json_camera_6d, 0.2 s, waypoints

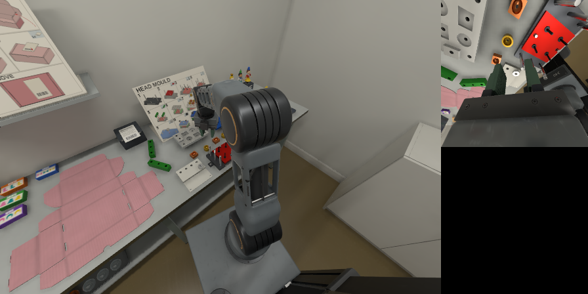R -59 -68 684, 0 65 76, 98 14 -12, 37. Base. Head -27 49. Camera 611, 0 -65 -76
{"arm": {"position": [-0.059, -0.068, 0.684], "rotation": [0.183, -0.746, 0.640, 0.983, 0.136, -0.122], "gripper": 0.037}, "base": [0.000, 0.000, 0.000], "head": [-0.468, 0.858]}

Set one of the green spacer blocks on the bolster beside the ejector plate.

{"arm": {"position": [-0.113, -0.062, 0.692], "rotation": [0.087, -0.756, 0.649, 0.996, 0.063, -0.060], "gripper": 0.037}, "base": [0.000, 0.000, 0.000], "head": [-0.468, 0.858]}
